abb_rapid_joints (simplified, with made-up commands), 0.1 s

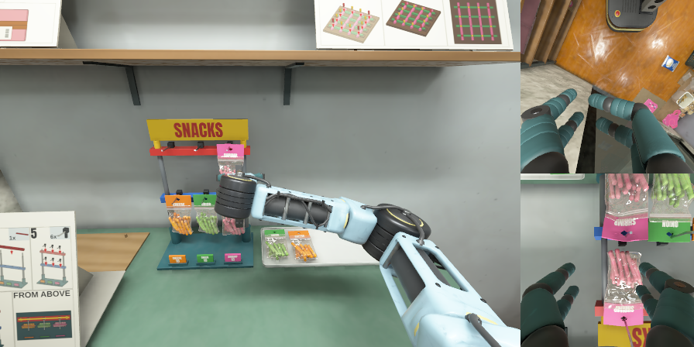R joints 79 53 -68 114 19 -96 -13, 606 -309 280, 80 -49 -35, 52 85 0, 85, tips 18 -51 131, 19 51 131, -19 50 132, -19 -50 132. L joints 82 103 -61 104 98 -115 2, 300 523 207, -10 -1 -100, -100 1 10, 18, tips 19 -15 116, 19 -49 131, -19 -43 131, -19 -7 118. Torso joints 635. Base. Head -34 24. Camera 129 -50 549, 76 -51 -41, -56 -83 0
T_ROB_R: MoveAbsJ [79.4,53.4,-68.1,114.0,18.9,-95.9,-13.4], v10, fine, tool0;
T_ROB_R: g_MoveTo 85.3;
T_ROB_R: Set_thumb [18.4,-50.9,131.3];
T_ROB_R: Set_index [18.6,50.6,131.0];
T_ROB_R: Set_middle [-18.6,50.4,131.5];
T_ROB_R: Set_ring [-18.6,-50.4,131.5];
T_ROB_L: MoveAbsJ [82.1,103.3,-61.5,104.1,98.0,-115.0,2.2], v10, fine, tool0;
T_ROB_L: g_MoveTo 18.1;
T_ROB_L: Set_thumb [18.6,-14.5,115.8];
T_ROB_L: Set_index [18.6,-48.8,131.3];
T_ROB_L: Set_middle [-18.6,-42.5,131.0];
T_ROB_L: Set_ring [-18.6,-7.4,118.2];
Set_torso [634.7];
Set_base [0.0,0.0,0.0];
Set_head [-34.0,24.1];

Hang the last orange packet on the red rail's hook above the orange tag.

T_ROB_R: MoveAbsJ [79.0,59.5,-61.2,111.7,38.7,-96.4,-20.6], v300, fine, tool0;
T_ROB_R: g_MoveTo 85.8;
T_ROB_R: Set_thumb [18.4,-51.2,131.3];
T_ROB_R: Set_index [18.6,51.1,130.9];
T_ROB_R: Set_middle [-18.6,50.8,131.5];
T_ROB_R: Set_ring [-18.6,-50.9,131.5];
T_ROB_L: MoveAbsJ [82.0,103.3,-61.5,104.1,98.0,-115.0,2.2], v10, fine, tool0;
T_ROB_L: Set_thumb [18.6,-14.3,116.5];
T_ROB_L: Set_index [18.6,-48.4,131.7];
T_ROB_L: Set_middle [-18.6,-42.9,131.7];
T_ROB_L: Set_ring [-18.6,-7.3,118.2];
Set_head [-33.9,24.1];
